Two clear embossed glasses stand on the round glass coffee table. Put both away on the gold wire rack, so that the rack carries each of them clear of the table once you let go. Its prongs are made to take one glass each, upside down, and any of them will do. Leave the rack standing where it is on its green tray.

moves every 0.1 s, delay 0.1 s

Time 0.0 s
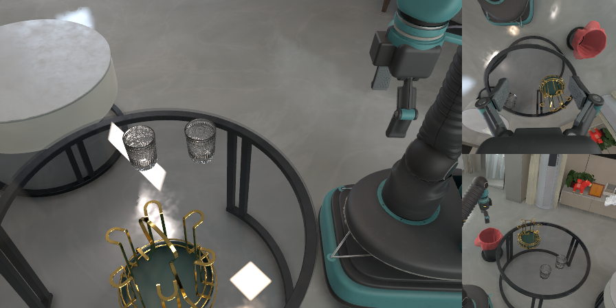C548 R561604368500600500496500400096e625594422

hold
R498502500499502500500
R493506499497504501500
R486513498494509503500
R478521497490514505500
R470528497486520506500
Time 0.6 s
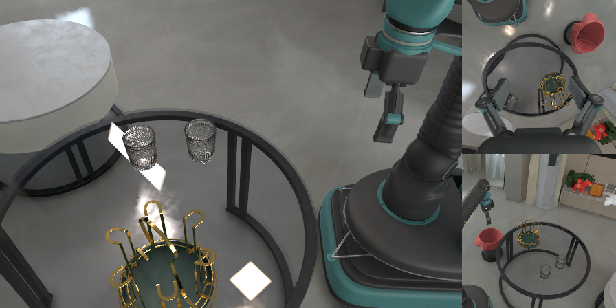C548 R557608368497600494487494401096e626594423

R463533496482525506500
R460535497480528507500
R459535498479530507500
R460534501478531507500
R459533503478531506500
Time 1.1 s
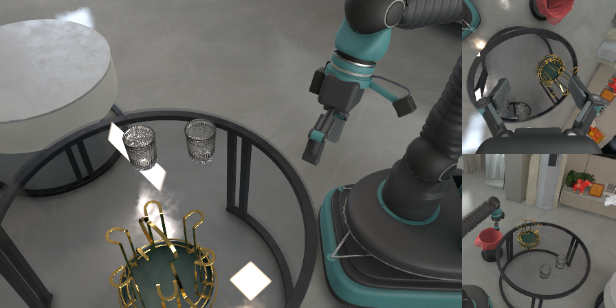C548 R537626366477592468446460425096e633593429

R460531505477530506500
R461531507477531506500
R462530511477531507500
R462530513478531506500
R464530516478531506500
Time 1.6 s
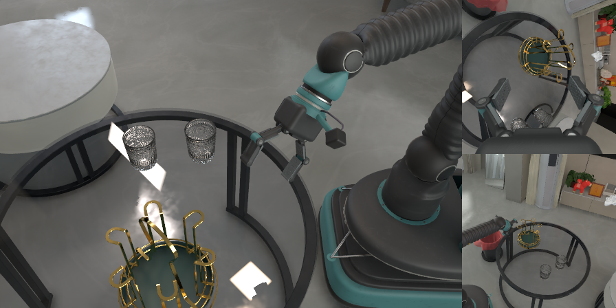C548 R518641369450574455426436478096e637593431

R466530518477531507500
R468530521477532507500
R469531523478532507500
R473531526479532508500
R476532531479533509500
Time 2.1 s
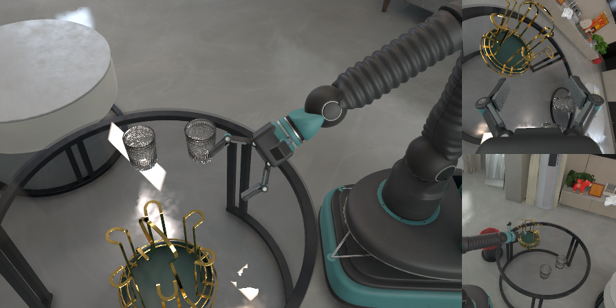C548 R500657379420550467440434545096e632593428

R479532534480534510500
R482532535481534511500
R486530536482535512500
R489529536482536512500
R494528536484536513500
